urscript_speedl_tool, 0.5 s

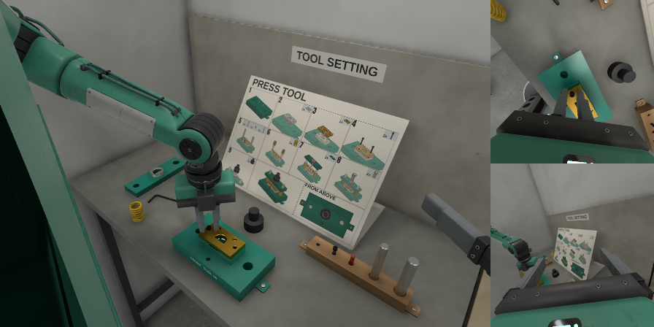R 268 239 274, -20 7 98, 98 5 19, 110. L -76 481 479, 1 100 -1, 99 -1 16, 19. Base. Camera 555, 0 56 83, 100 0 0

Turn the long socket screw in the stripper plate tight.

speedl(in_tool([0.000, 0.000, 0.000, 0.00, 0.00, 0.00]), a=5) # right
rq_move(0) # right
speedl(in_tool([0.000, -0.001, 0.000, -0.01, 0.00, -2.08]), a=5) # left
rq_move(212) # left
set_base([0.000, 0.000, 0.000])
